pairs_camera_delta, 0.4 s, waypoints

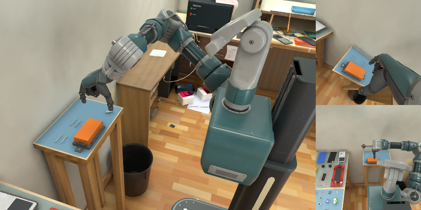R -197 -5 805, -4 77 64, -94 -25 24, 57, tips 15 -2 124, 15 96 125, 7 44 74, -10 40 64, -22 39 57. Base. Camera 661, 5 -79 -62

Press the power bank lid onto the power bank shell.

position x=+5 y=-4 z=-6 rotation rx=-1.2 ry=-0.3 rz=+0.2 thumb thumb_x=+0 thumb_y=+0 thumb_z=+0 index index_x=+0 index_y=+0 index_z=+0 middle middle_x=+0 middle_y=+0 middle_z=+0 ring ring_x=+0 ring_y=+1 ring_z=+2 little little_x=+0 little_y=+0 little_z=+2 | base forward=+0 left=+0 turn_left=+0.0
